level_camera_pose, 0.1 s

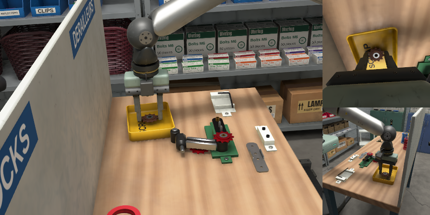R -61 504 944, 0 100 0, 100 0 4, 45. Camera 529, -3 46 89, 100 6 0
R485626486500600500600500504045

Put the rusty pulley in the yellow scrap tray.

R485628486500600500600500504060
